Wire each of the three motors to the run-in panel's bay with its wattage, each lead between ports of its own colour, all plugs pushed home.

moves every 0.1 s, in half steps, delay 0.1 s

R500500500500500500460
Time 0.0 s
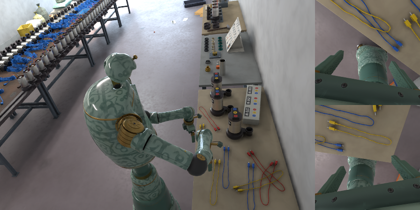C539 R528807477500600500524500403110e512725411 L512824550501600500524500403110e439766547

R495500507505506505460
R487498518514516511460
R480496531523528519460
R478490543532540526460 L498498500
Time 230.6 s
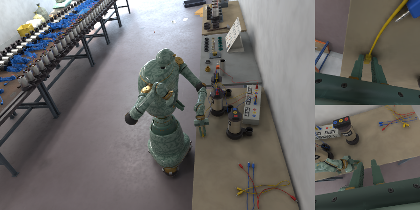C539 R505773566563577488482500402019e414775560 L535865587502582443600500503019e547822690

hold
L500500502500500500481
hold
hold
hold
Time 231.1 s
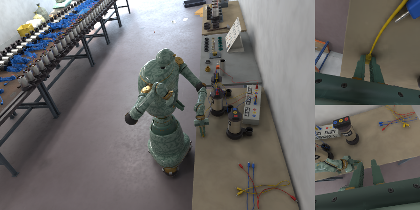C539 R505773566563577488482500402019e414775560 L535865587502582442600500503012e547822690

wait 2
L500474500
L502448502504496501500
L506434511512480502500
L510436522520462504500
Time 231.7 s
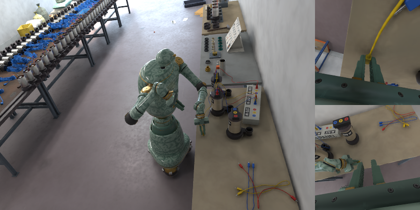C539 R505773566563577488482500402019e414775560 L536858587504583444600500506012e549818688

L513442529526452505500
L514450533529448507500
L514452535528444511500
L511450539528442513500
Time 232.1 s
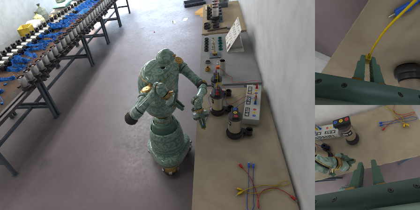C539 R505773566563577488482500402019e414775560 L538847593515591461593501536012e548811683

L509448540525444517500
L507442540523444519500
L504440542521442520500
L502436543518442524500
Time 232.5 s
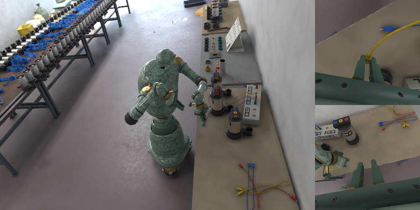C539 R505773566563577488482500402019e414775560 L541835602514598487566501575012e548797678

L502434543516442525500
L502430543514442525500
L500428545509442526500
L500426545507442528500
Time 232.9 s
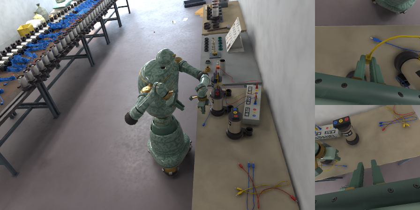C539 R505773566563577488482500402019e414775560 L541823610501600499534500594012e553786680

L499424547505442529500
L499420547501442529500
L501418547499442528500
L501418547495442528500
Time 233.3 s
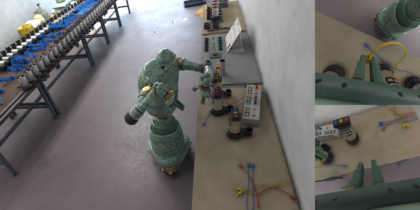C539 R505773566563577488482500402019e414775560 L541807620481598498492501600012e562775690

L503416547493442527500
L505416550491442525500
L507412550488442522500
L509412550486442522500
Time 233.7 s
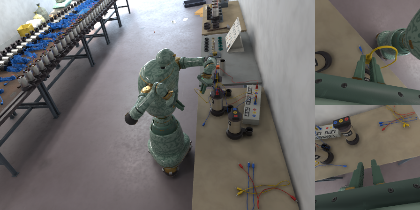C539 R505773566563577489482500402019e414775560 L542789630468593481450501587012e571767706

L513412551484442521500e521480593
L516410554480442519500e515478596
L520410557479442514500e506474597
L524410557480442510500
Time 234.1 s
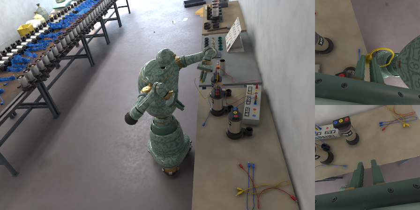C539 R505773566563577489482500402019e414775560 L546768642471583452415501553012e576760732

L528410556480442508500
L534410559479442506500
L537410562477442504500
L543412563477442502500
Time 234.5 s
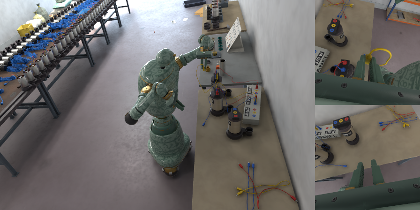C539 R505773566563577489482500402019e414775560 L553749655492572431401500511012e572752751

L549410564478442498500
L555410565478442496500
L563412567479442494500
L569414566481442492500
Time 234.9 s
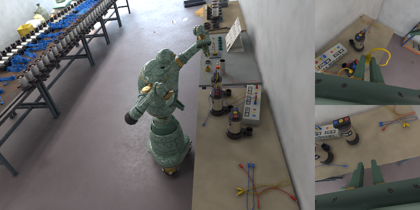C539 R505773566563577488482500402019e414775560 L564729669526559423405500468012e565744764

L577412565484440489500
L585412567484440487500
L595414567485440485500
L606416566487440483500
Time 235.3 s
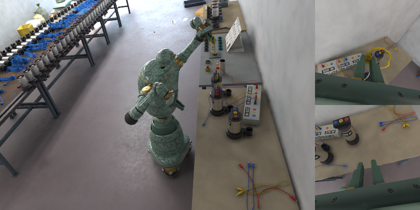C539 R505773566563577488482500402019e414775560 L579713681557548433424499435012e560739767

L613420560491440482500
L618424555493442482500
L612434545495448483500
L601442539497454485500
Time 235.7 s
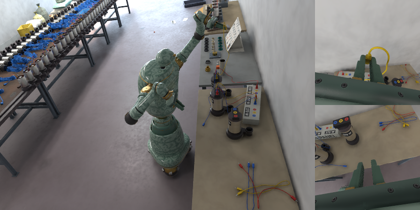C539 R505773566563577488482500402019e414775560 L603695694585535461458499409012e557732762

L578458527498466487500
L552472518500478490500
L527486509501488494500
L510496502
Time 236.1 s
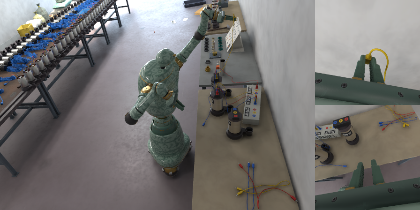C539 R505773566563577488482500402019e414775560 L620685701595527484483499401012e557729753

hold
hold
hold
hold
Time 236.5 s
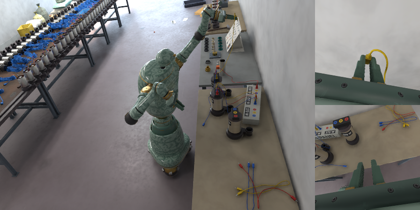C539 R505773566563577488482500402019e414775560 L621685701596526485485500401012e557729752

L498500498
L498498498
hold
hold
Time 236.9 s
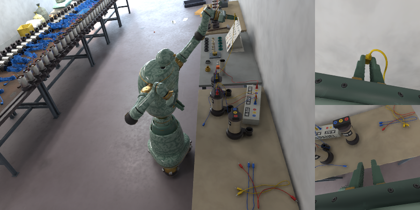C539 R505773566563577488482500402019e414775560 L621685701595526485485500401012e557729751

hold
L506520499500502502500
L514546499501504506500
L525572497502508509500
L531590496502510511500
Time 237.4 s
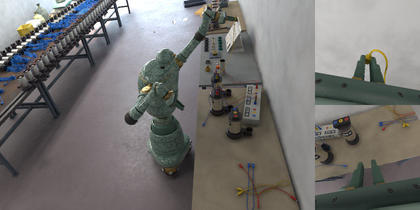C539 R505773566563577488482500402019e414775560 L623689700595528484483500401012e559731753

L536606494502512513500e525552541
L538614493501512514500
L540618493503512515500
L542620492503512515500
